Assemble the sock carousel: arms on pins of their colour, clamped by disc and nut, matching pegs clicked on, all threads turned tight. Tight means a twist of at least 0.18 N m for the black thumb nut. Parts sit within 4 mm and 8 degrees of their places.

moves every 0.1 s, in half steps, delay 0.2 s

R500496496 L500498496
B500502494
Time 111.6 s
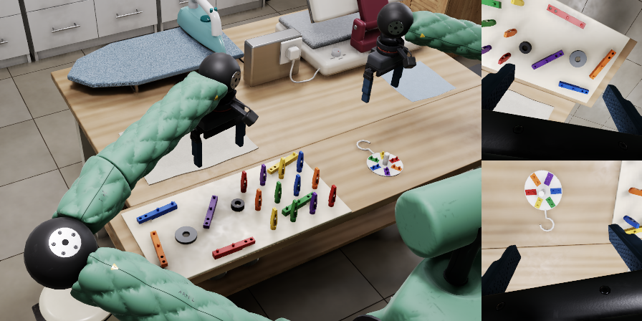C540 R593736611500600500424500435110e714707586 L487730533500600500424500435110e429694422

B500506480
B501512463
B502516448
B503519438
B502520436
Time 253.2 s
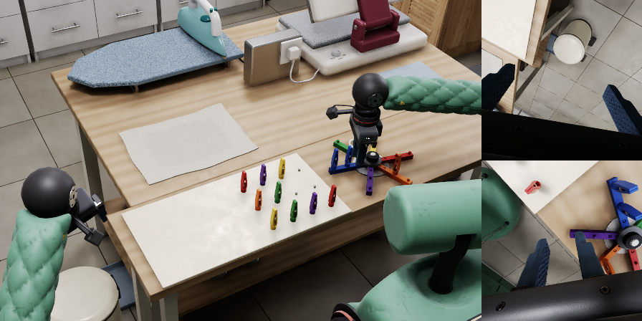C540 R573767571500600500479500598032e697728585 L420729466500591541424526440110e416757345

R467548473500462500500
R487536489500476502500
R500516496498490502500
hold
hold
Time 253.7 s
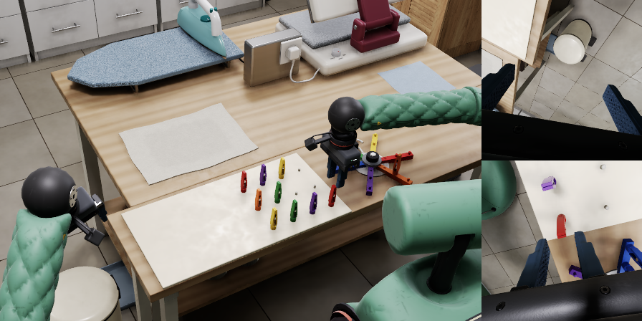C540 R563777564500600500451500587032e686733589 L420729466500591541424526440110e416757345

hold
hold
R502508500
R500520500
R500534498
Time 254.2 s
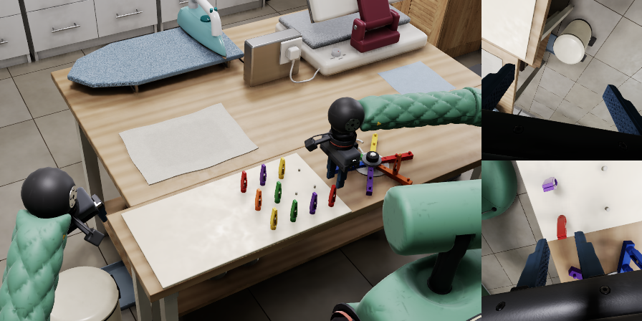C540 R563777564500600499451501587032e686733589 L420729466500591541424526440110e416757345

R502540498502498500488
R502536500e496518504
R504526498e496508502
R502512498
R502502498
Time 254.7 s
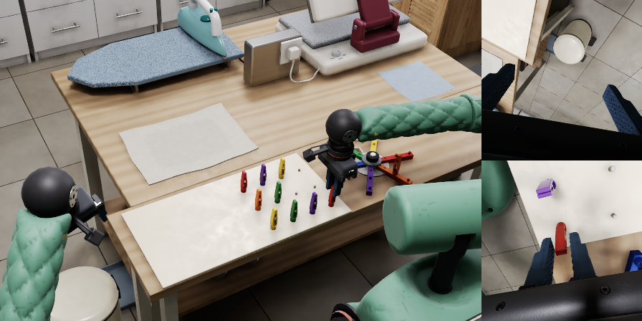C540 R563787564501600500450500587020e686737590 L420729466500591541424526440110e416757345

hold
R504498500500500502480
hold
hold
hold
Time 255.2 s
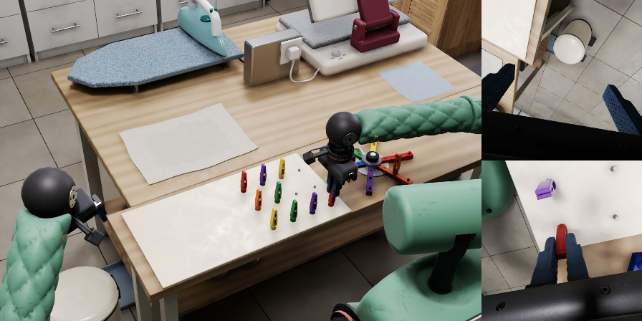C540 R563787564500600500450500587011e687738590 L420729466500591541424526440110e416757345

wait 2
R502476500
R506454504500502500500
R529446525500504500500
R558452552500506500500
R577468571500508500500
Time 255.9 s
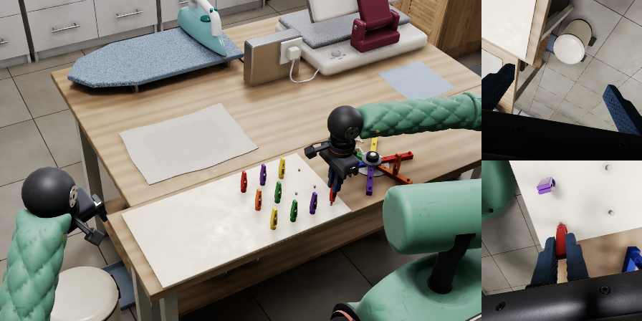C540 R565780566500600500452500588011e689735588 L420729466500591541424526440110e416757345

R585480578500510500500e579506465
R588492580500510498500e576504463
R588496582500510498500
R583498578502508500500
R586498580502508500500
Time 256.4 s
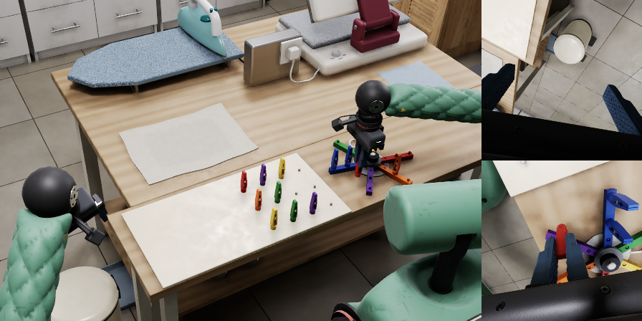C540 R586776587500600499459501591011e711736579 L420729466500591541424526440110e416757345

R588498580500508498500
R588500580500510498500e547508468
R583502578502510500500e545504468
R579504575502508500500
R560514553502506500500
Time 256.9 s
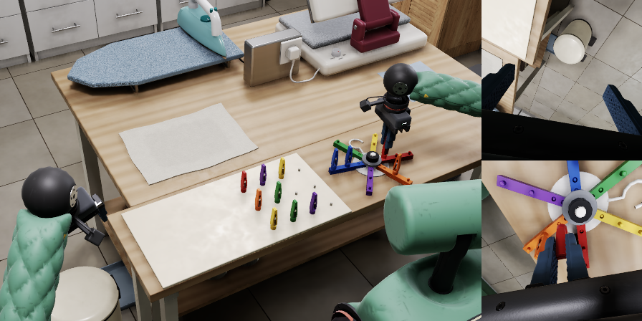C540 R605776606501600499466501594011e723739571 L420729466500591541424526440110e416757345

R535522529
R515516513
hold
hold
hold
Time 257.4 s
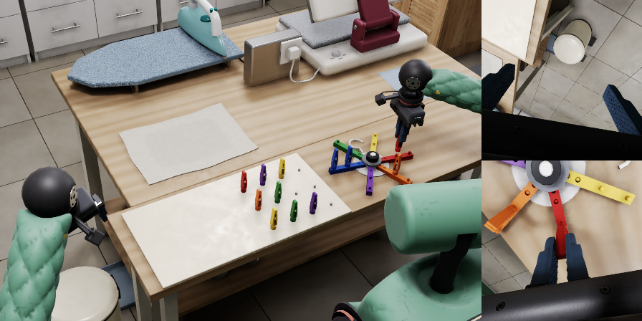C540 R616780617501600500469500595011e730741566 L420729466500591541424526440110e416757345

hold
R504498498
R504502498
R502510498
R502514498
R502514498
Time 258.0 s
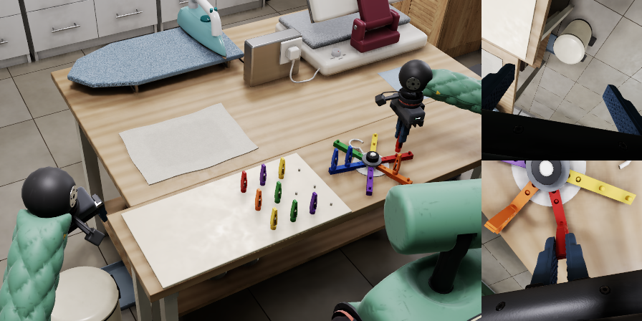C540 R616781616501600500469500595011e731742566 L420729466500591541424526440110e416757345

R502512498
R502512498
R502518500
R502526500498502500500
R502528500
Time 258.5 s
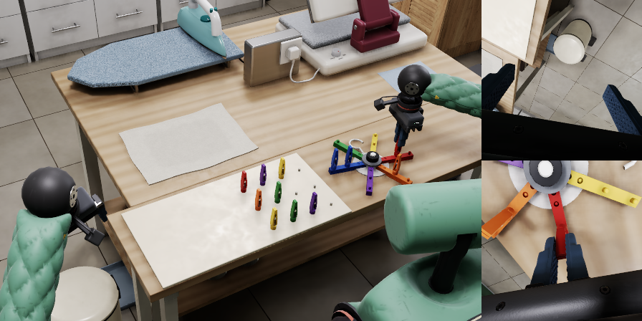C540 R616784616501600501469499595011e731743565 L420729466500591541424526440110e416757345

hold
R502514500
R502502498
R502496498
hold
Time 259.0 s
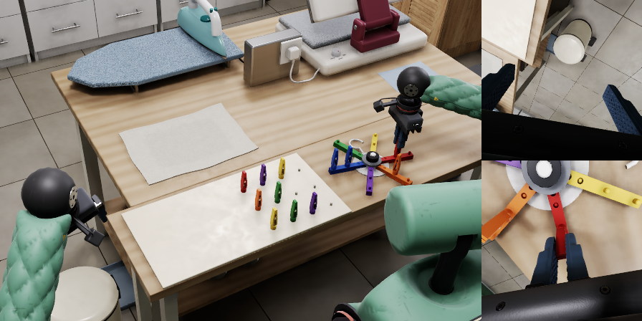C540 R616785616501600500470500595011e731743566 L420729466500591541424526440110e416757345

hold
hold
hold
hold
R502496500500498500511
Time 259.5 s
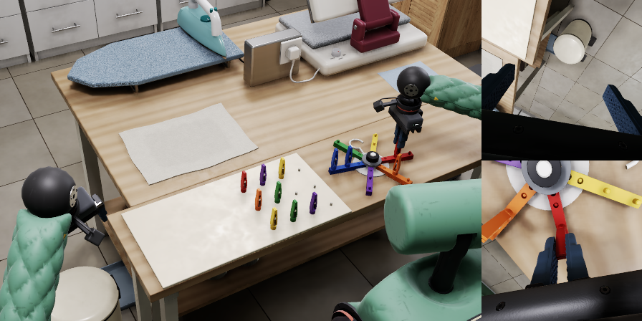C540 R616785616501600500470500595011e731743566 L420729466500591541424526440110e416757345

hold
hold
hold
R502494500
R502476500
R500452496e490480506
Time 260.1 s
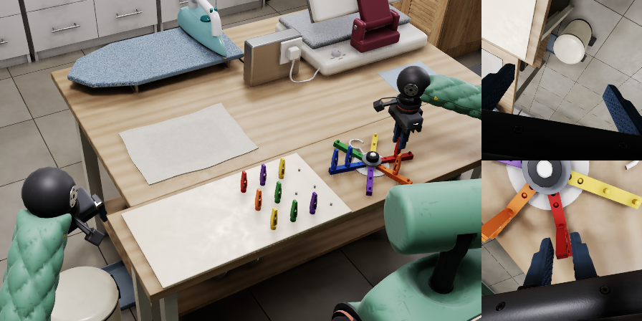C540 R616785616501600500469500595022e731743566 L420729466500591541424526440110e416757345

R487436483
R467434467500498500510
R440458445500494500500
R419484427500492500500
R408498418500492500500e440488543
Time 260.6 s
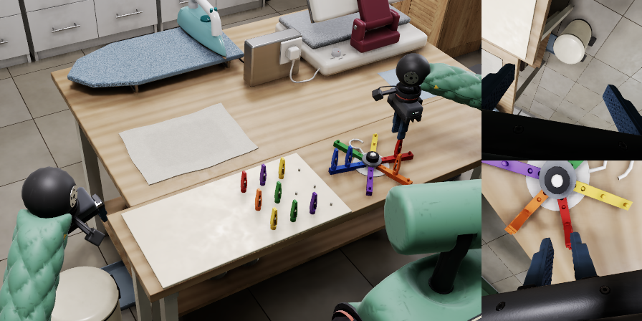C540 R609772610501600500467500594022e726738569 L420729465499591541424526440110e416757345

R408498416500492502500e434484543
R406498414500492502500e426484545
R406498414498492502500e416488548
R408498416498492502500e412488546
R408498416500492502500e408484544
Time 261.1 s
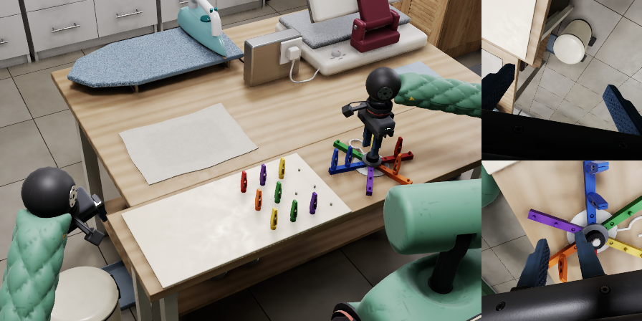C540 R587772590501600501461500592032e713735577 L420729466500591541424526440110e416757345

R406498414500492500500
R408500416498492500500
R410506418498492502500
R417510422500494502500e393490531
R435518439500494502500
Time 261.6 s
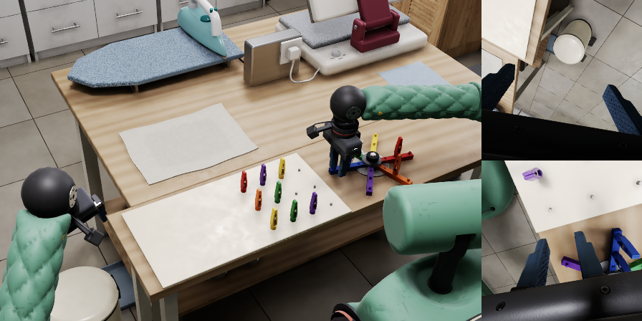C540 R560773566501600500454500589032e683731590 L420729466500591541424526440110e416757345

R460522462
R483516481
hold
hold
hold
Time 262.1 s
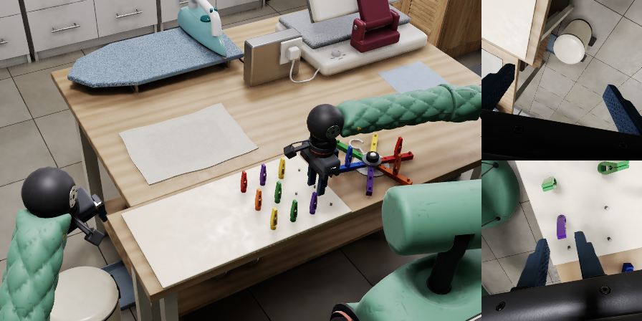C540 R550777556500600500452500588032e670730593 L420729466500591541424526440110e416757345

R500508500500498500500
R500522500
R502536498
R504540498500500500488
R504534500
